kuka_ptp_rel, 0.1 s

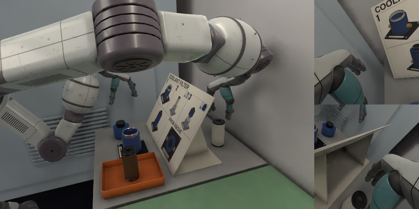R joints -37 123 47 62 -29 71 91, 789 -530 154, 0 0 -100, 25 97 0, 74, tips 21 11 153, 30 106 155, 5 105 154. L joints 56 -24 -22 121 -29 -115 6, 642 -73 161, 0 0 -100, -100 0 0, 119, tips 21 14 152, 30 -130 154, 6 -130 154. Torso joints 403. Base. Camera 136 -901 481, 62 70 -36, 73 -68 -7

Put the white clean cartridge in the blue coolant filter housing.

R: PTP_REL {A1 -0.67, A2 0.07, A3 -0.08, A4 -0.03, A5 0.27, A6 -0.56, A7 -0.48}
